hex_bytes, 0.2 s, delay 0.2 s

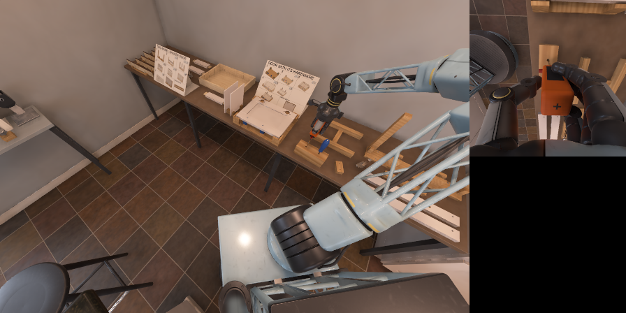R 454 678 644, 1 100 5, 63 -4 78, 35, tips 0 -21 174, 30 15 177, 0 38 177, -30 1 176. Base. Head -8 56. Camera 922, 0 83 56, 100 0 0

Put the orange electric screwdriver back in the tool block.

7FD7FC8D1800800800DE3800800800800800800800800800800800800800800800800800
